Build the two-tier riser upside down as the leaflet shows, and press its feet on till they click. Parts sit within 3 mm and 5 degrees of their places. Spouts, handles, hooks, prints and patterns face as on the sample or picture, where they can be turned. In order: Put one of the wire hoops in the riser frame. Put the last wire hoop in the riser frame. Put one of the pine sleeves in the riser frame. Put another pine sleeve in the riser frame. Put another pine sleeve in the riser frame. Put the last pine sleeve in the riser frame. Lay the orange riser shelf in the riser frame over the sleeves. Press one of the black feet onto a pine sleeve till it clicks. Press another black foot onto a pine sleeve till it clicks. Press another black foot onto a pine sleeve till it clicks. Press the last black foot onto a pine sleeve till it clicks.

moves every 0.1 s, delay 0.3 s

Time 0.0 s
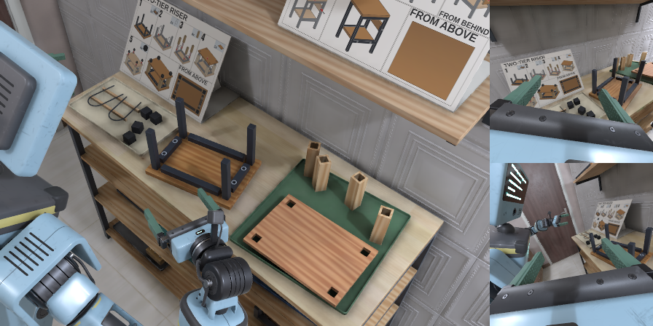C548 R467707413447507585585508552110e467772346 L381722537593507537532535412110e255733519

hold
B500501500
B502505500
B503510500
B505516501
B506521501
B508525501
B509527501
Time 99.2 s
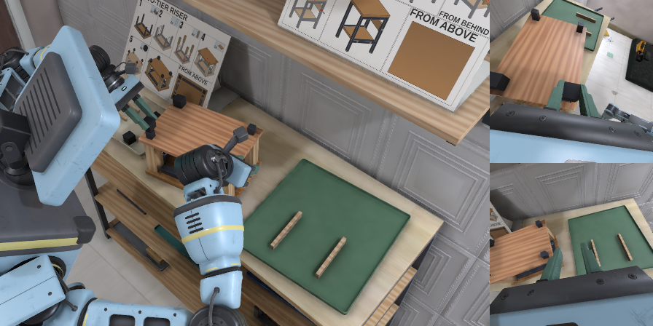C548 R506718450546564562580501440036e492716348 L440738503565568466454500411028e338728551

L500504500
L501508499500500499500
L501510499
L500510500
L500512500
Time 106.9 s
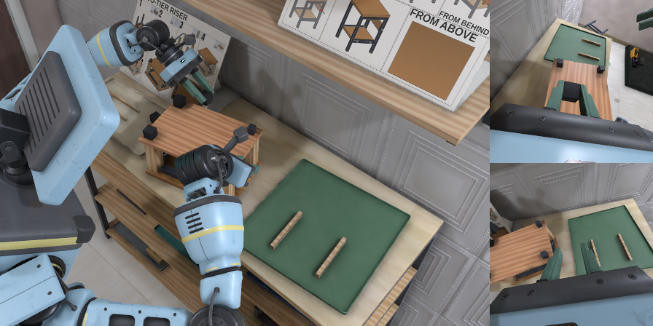C548 R506718450546564561580501440036e492716348 L485725515566562459447500415028e382722542

L532525493500497500500
L516524497
L505516501
L501507502
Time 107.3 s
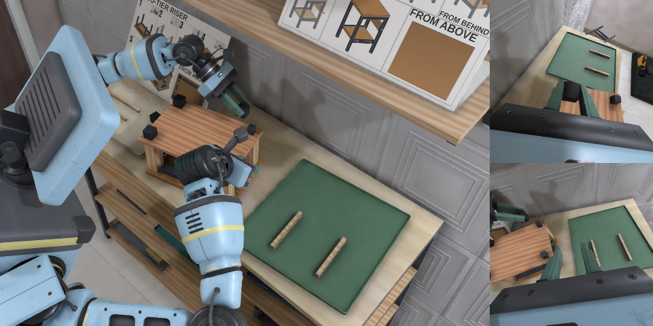C548 R506718450546564561580501440036e492716348 L507731509569562462452500412028e396722533

hold
L499501500
L499501500
hold
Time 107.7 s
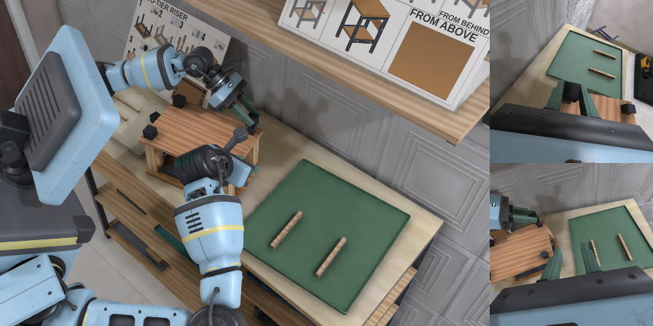C548 R506718450546564562580501440036e492716348 L511737509569562463453500412028e399724530

hold
hold
L500504501501499500500
L500507501
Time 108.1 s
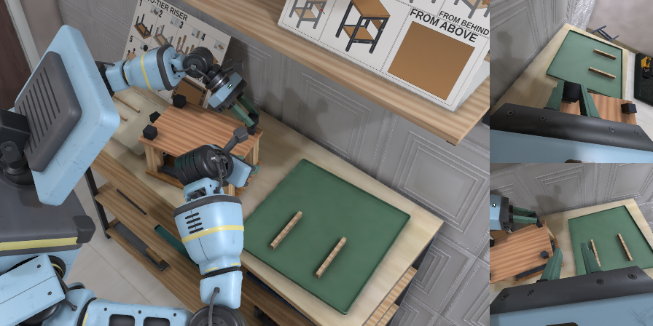C548 R506718450546564562580501440036e492716348 L511738509569562463453500412028e399725530

L500509501
L500509500
L500512500
L500515500
L500515500
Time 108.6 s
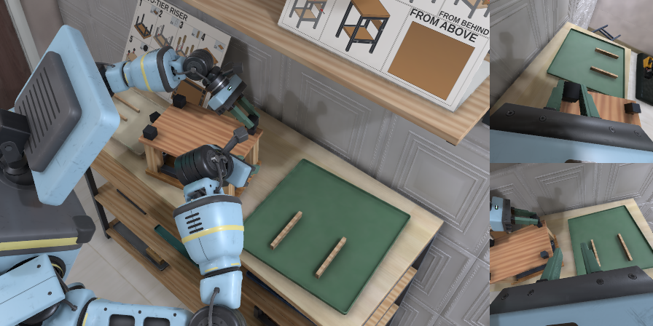C548 R506718450546564562580501440036e492716348 L511740509570562464454501411028e398726531

L500512500
L500515500
L500519500
L501523500
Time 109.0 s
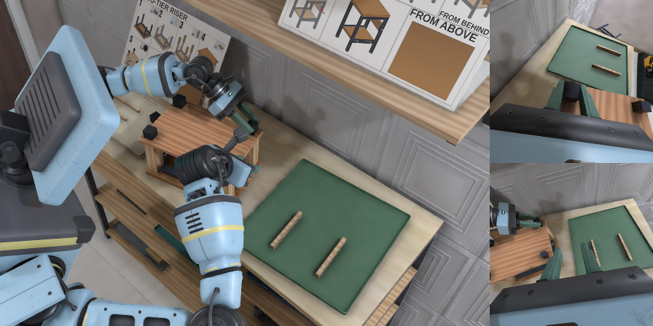C548 R506717450546564562580501440036e492716348 L511745509570561464454501411028e398729531

L501526500
L501527500
hold
hold
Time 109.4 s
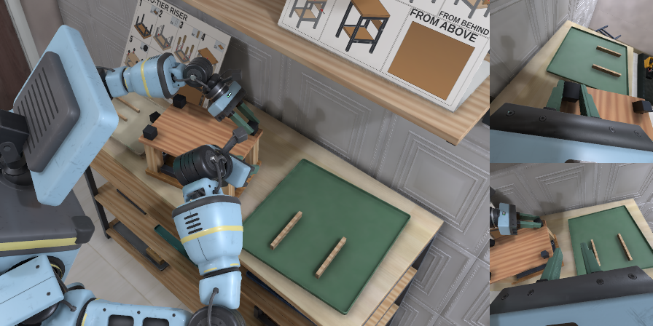C548 R506717449546564562580501440036e492716348 L511745509571561464454502411028e397729531

L501523500
L500519500
L500513500
L500508500
L499503500
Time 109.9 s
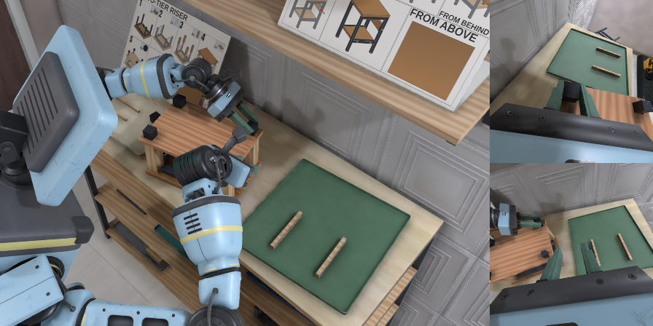C548 R505717449546564562580501440036e492716348 L511745509572559464454502411028e397730532

L499500500
L499499500
hold
hold
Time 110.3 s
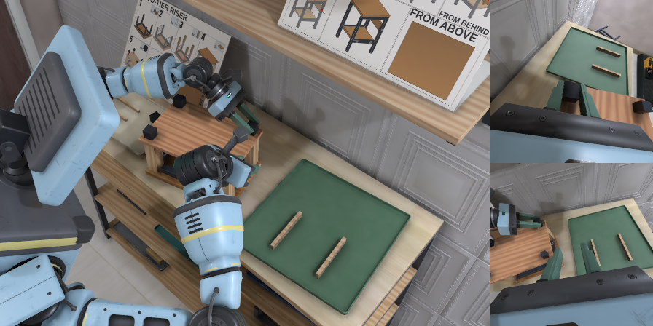C548 R506718450546564562580501440036e492716348 L511745509571560464454501411028e397730532

L499499500501500501519
hold
hold
L500500500
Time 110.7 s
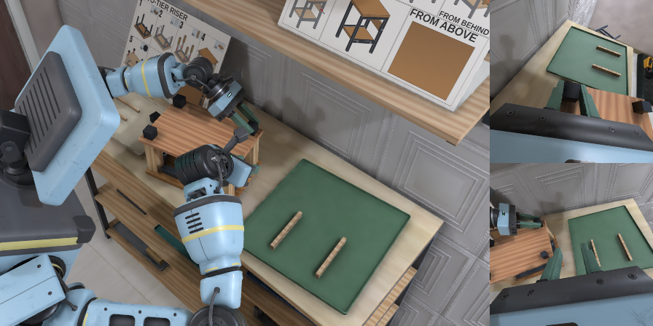C548 R506718450546564562580501440036e492716348 L511745509570561464454501411028e397729531

L500497500
L500491501500500500500
L497483503
L492476505500501499500
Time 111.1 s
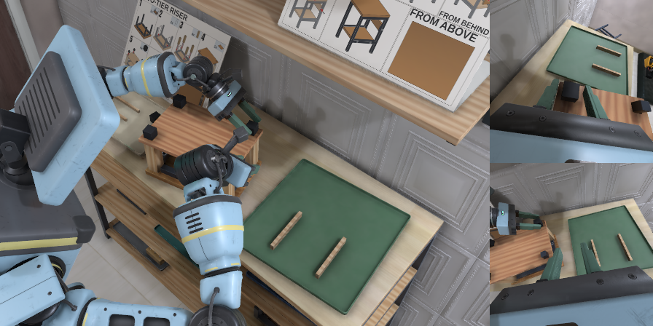C548 R506718450546564562580501440036e492716348 L511744509570562464454501411047e398728531

L481474512500503500500
L466476523501505501500
L454481531501506501500
L447489535500507501500
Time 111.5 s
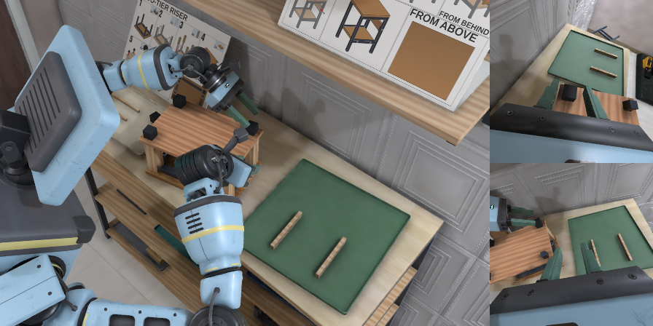C548 R506718450546564562580501440036e492716348 L508737511570561464453502412047e397726532

L445497537500507502500
L445502537501506502500
L446507537501506502500e455505517
L445513537501506502500e456504515
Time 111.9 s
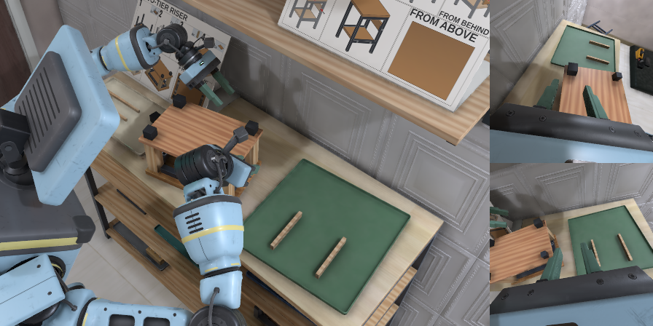C548 R506718450546564562580501440036e492716348 L485730526565563458444502417047e379725544

L447518536501506502500
L448522536500505501500
L450526535500504501500
L451530533501504501500
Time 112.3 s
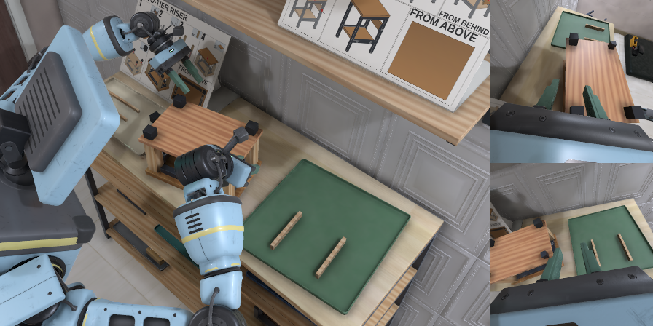C548 R506718450546564562580501440036e492717348 L461734541560565453438502422047e359727550

L453536531501504502500
L457541528500504502500
L465548522500504501500
L477551513501503501500
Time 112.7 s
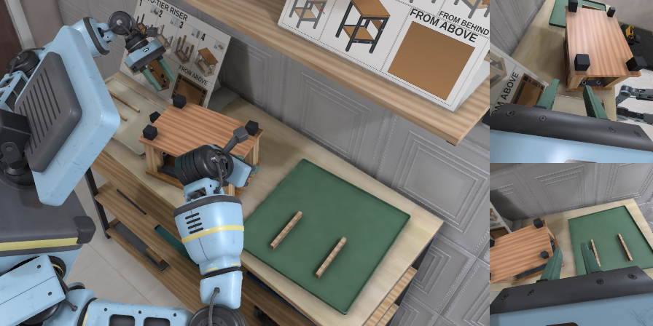C548 R506717450546564562580501440036e492716348 L443745553557566451434502425047e346731551

L489546504501502501500
L499535498e499508499
L502522496500501500500e502503500
L502509498
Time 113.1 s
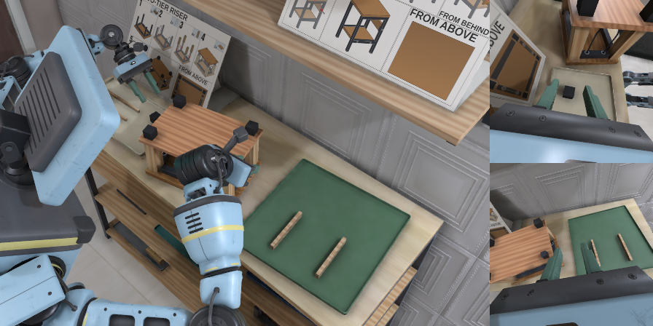C548 R506718450546564562580501440036e492716348 L430765561553567448430501429047e335736550

L501503499
hold
hold
hold
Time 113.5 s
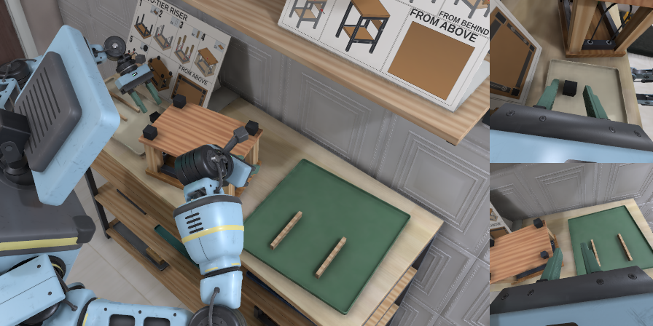C548 R506718450546564562580501440036e492716348 L430773560553567448429501429047e335738550

L502504499500500501500
L503509497
L505515494
L506518493
L506516494
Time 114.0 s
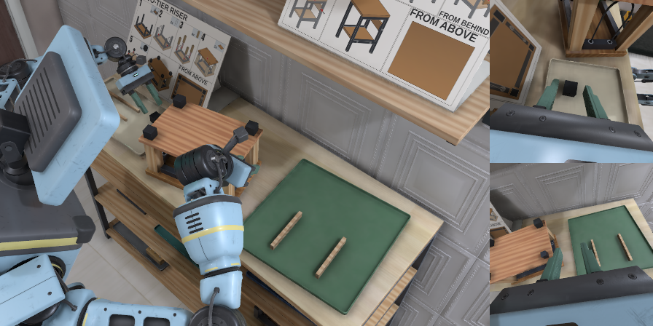C548 R506718450546564562580501440036e492716348 L431774560552567448429501429047e335738550

L504511496
L502506498
hold
hold
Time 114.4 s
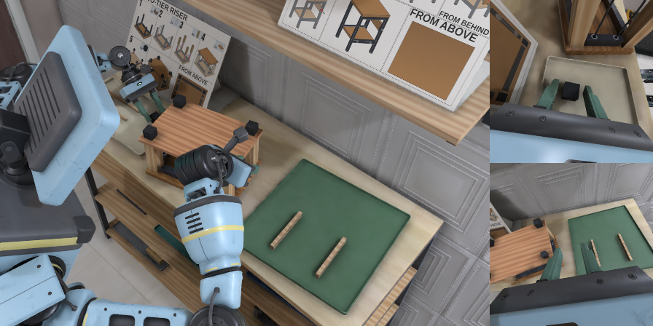C548 R506718450546564562580501440036e492716348 L433781557552567448429500430047e337741549

L500500500500500501460
L500500500500500500460
L500500500500500500460
L499500500500500500468
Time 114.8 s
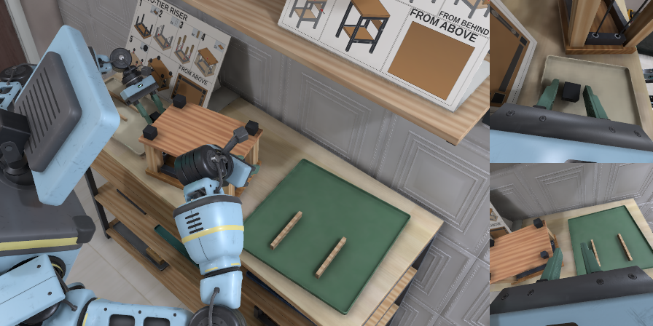C548 R506718450546564562580501440036e492716348 L433782557552568448429500429046e337742549

hold
hold
hold
L501493500
L501485500
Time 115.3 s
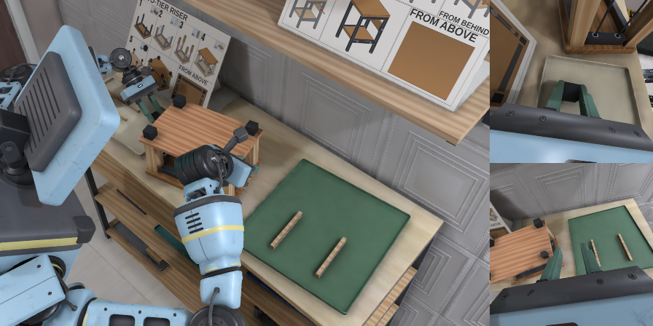C548 R506718450546564562580501440036e492716348 L433782557552567448429500429028e337742549

L501471500
L502459498500499500500
L505447494500497500500
L508441489499497500500
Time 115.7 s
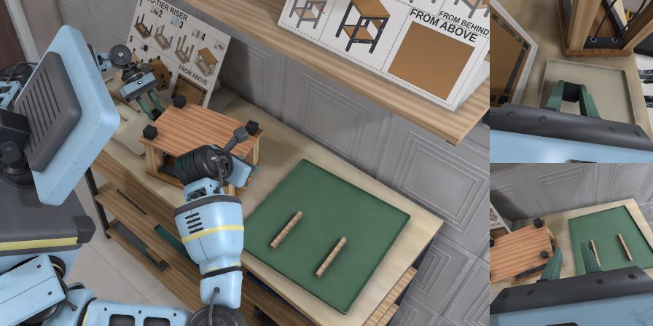C548 R506718450546564562580501440036e492716348 L433775557552567448429500429028e337740550

L513440482499497500500
L519443475500496500500e512483502
L524450467500496500500e518483502
L528458461500496500500e523485501
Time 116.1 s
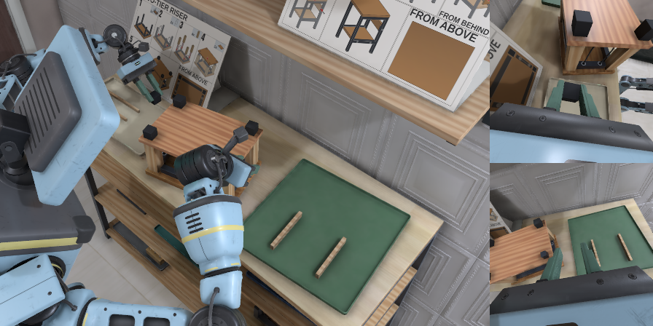C548 R506718450546564562580501440036e492716348 L436755553554567449432500427028e337735551

L532467456500496500500
L534473453500496499500
L536478450499495499500
L537483449499495500500
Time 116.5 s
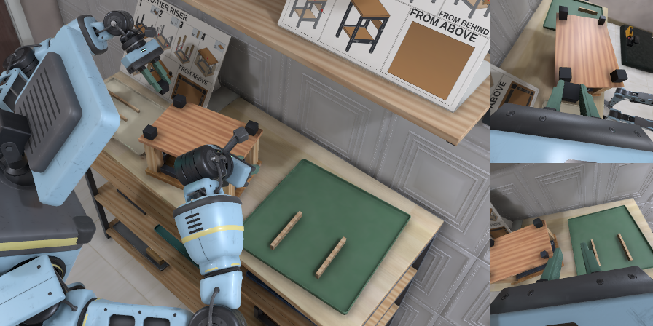C548 R506718450546564562580501440036e492716348 L449733536557568454437500422028e348727551

L537488449500496500500
L537493448500496499500
L537498448500495499500e538489487
L537503448500495500500
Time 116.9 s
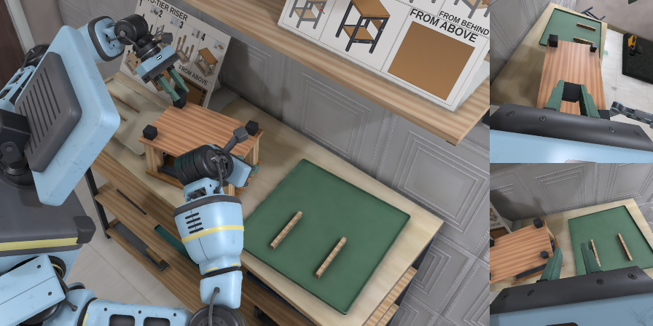C548 R506718450546564561580501440036e492716348 L465726515560568457442500418028e364723549

L537508448500496500500
L537513449500496500500
L533516454500496499500
L527518462500496499500
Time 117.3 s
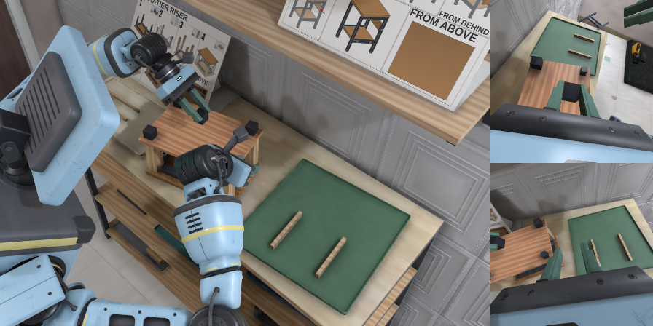C548 R506717450546564561580501440036e492716348 L479726495562568461447500415028e377720544

L517521476
L508520490500498500500
L502513498
L500505500
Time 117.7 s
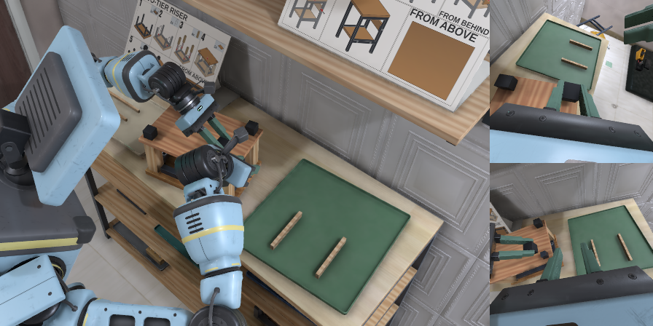C548 R506718450546564561580501440036e492716348 L492733477565568465452500412028e393720535

hold
L500501500
hold
hold
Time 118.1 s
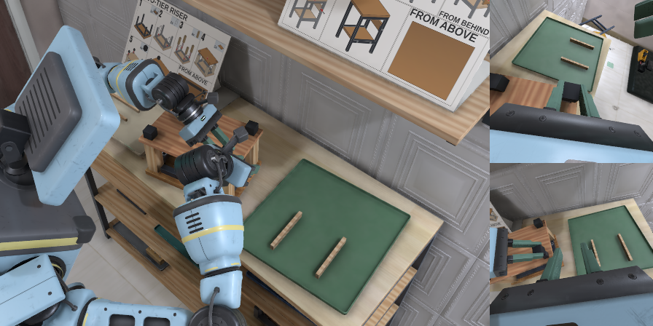C548 R506718450546564562580501440036e492716348 L493738476565568466453500412028e395722534

hold
L500503500
L500507500
L499509500
L500508500
L500510500
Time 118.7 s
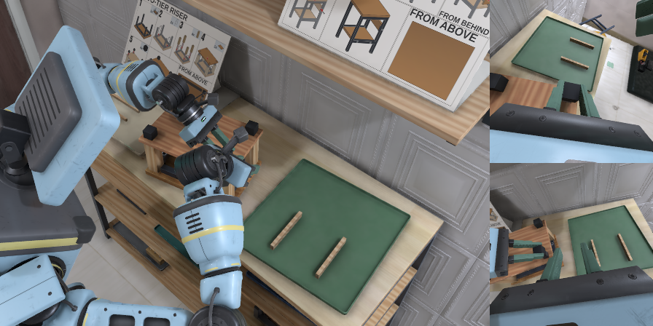C548 R506718450546564562580501440036e492716348 L494739476565568466453500412028e395722534

L500514500e499504501
L500514500e499504501
L500511500e497505502
L500511500
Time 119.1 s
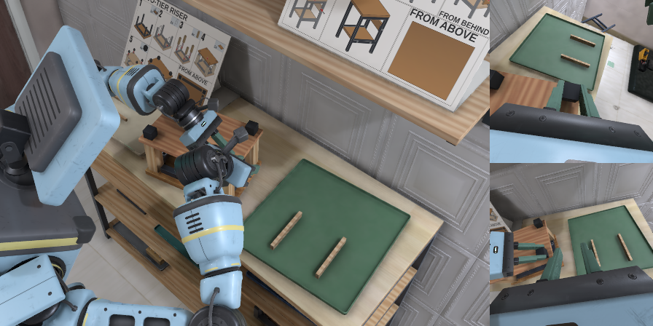C548 R506718450546564562580501440036e492716348 L493743476565568466453500412028e395725534

L501515500
L501519500
L501522500
hold
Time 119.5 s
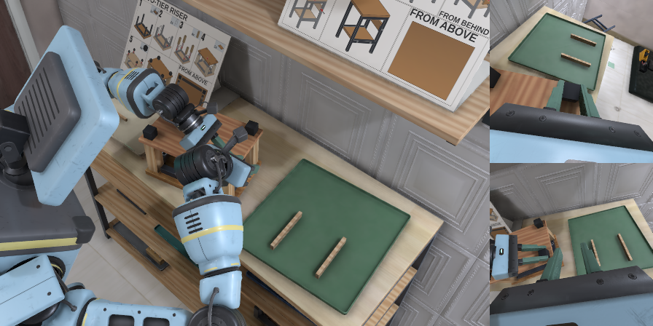C548 R506717450546564562580501440036e492716348 L493746476567566465453501412028e394726535

hold
L501519500
L501515500
L501510500
L500505500
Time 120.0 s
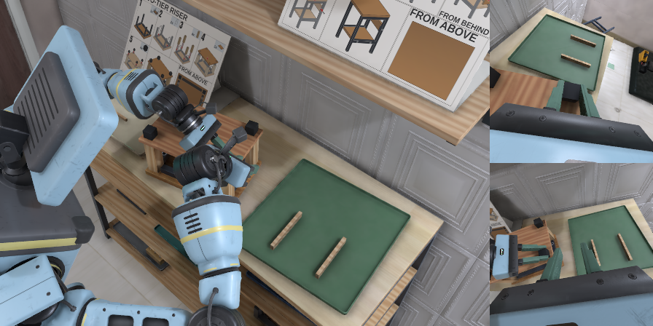C548 R506717449546564562580501440036e492716348 L493746476567565465453501412028e394727535

L500501500
L500498500500500501500
hold
hold
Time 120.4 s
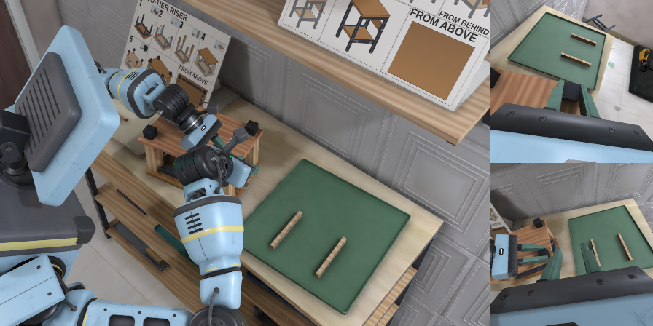C548 R506718450546564562580501440036e492716348 L494746476566567465453501412028e394726534

L500500500500500500500
hold
hold
hold
L500500500500500500519
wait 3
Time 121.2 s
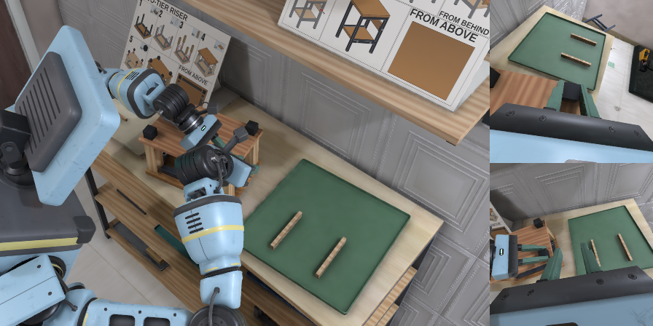C548 R506718450546564562580501440036e492716348 L494746476566567465453501412030e394726534

L499498500
L499491500
L498482501
L497474502499500500500
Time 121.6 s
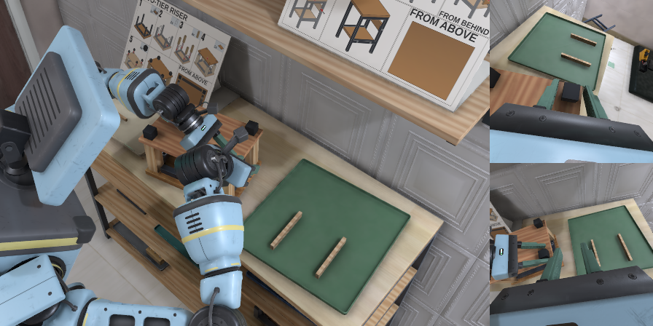C548 R506718450546564562580501440036e492716348 L494746476566567466453501412047e394726534

L495468502499500499500
L494461503499500498500
L494462503
L496472503
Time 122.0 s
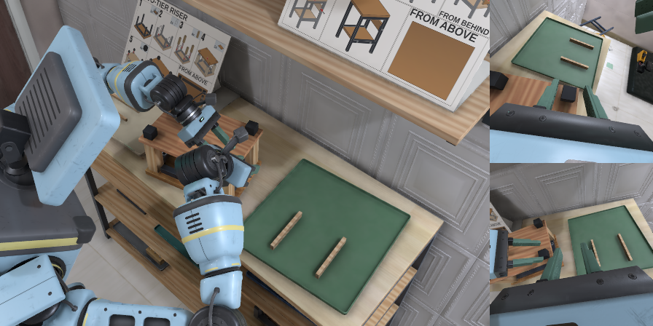C548 R506718450546564562580501440036e492716348 L492737476566566465453500412047e394723535

L498484501
hold
L500498500
hold
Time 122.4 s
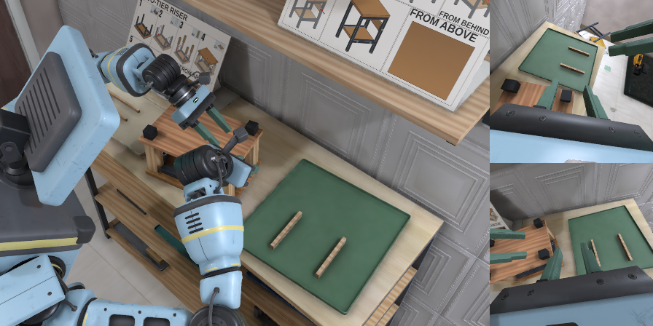C548 R506718450546564562580501440036e492716348 L490723477567565465453500412047e393716535

hold
hold
hold
hold
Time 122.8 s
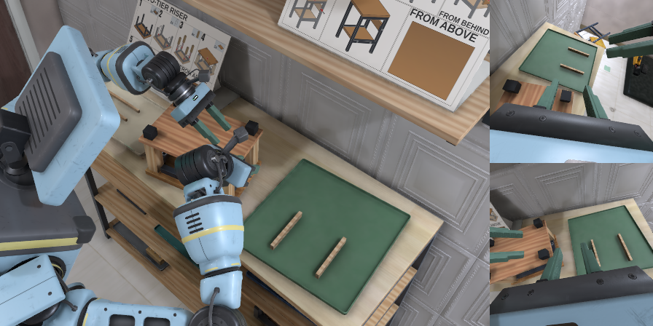C548 R506718450546564562580501440036e492716348 L490722477567565465453500412047e393716535

hold
hold
hold
hold
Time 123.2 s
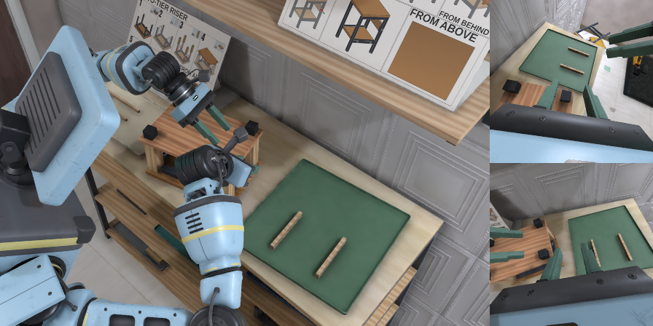C548 R506718450546564562580501440036e492716348 L490722477567565465453500412047e393716535

done
